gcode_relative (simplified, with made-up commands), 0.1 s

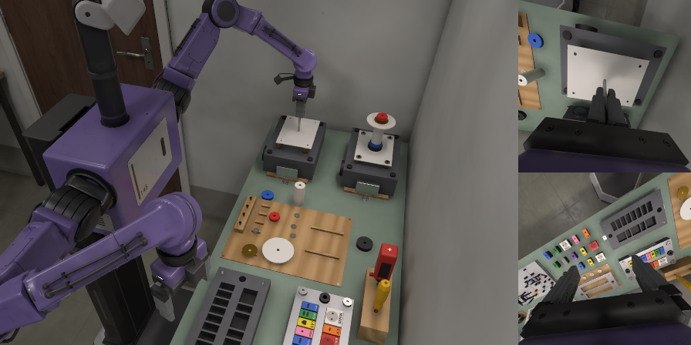R 369 -328 374, 0 0 -100, 29 96 0, 94. L 403 582 210, 0 0 -100, 0 100 0, 8. Base. Camera 628 -732 1092, -21 72 -66, 96 29 1

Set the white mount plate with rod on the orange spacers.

T2 G91 G1 X0.0 Y0.0 Z0.0 A0.0 B0.0 C0.0 S0.0
